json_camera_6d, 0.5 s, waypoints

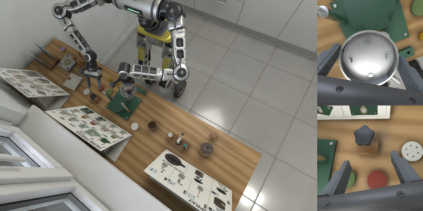R -438 -129 1232, -7 84 53, -95 -22 23, 70. L -193 -94 1117, -9 43 90, -37 -85 37, 99. Base. Camera 1128, -13 -35 -93
{"right": {"position": [-0.438, -0.129, 1.232], "rotation": [-0.307, 0.488, -0.817, -0.949, -0.221, 0.225], "gripper": 0.070}, "left": {"position": [-0.193, -0.094, 1.117], "rotation": [-0.925, 0.299, -0.235, -0.369, -0.852, 0.371], "gripper": 0.099}, "base": [0.000, 0.000, 0.000]}

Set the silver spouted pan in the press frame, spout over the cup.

{"right": {"position": [-0.520, -0.124, 1.285], "rotation": [-0.277, 0.544, -0.792, -0.960, -0.183, 0.210], "gripper": 0.070}, "left": {"position": [-0.255, -0.056, 1.133], "rotation": [-0.993, -0.008, -0.115, -0.033, -0.934, 0.356], "gripper": 0.094}, "base": [0.000, 0.000, 0.000]}
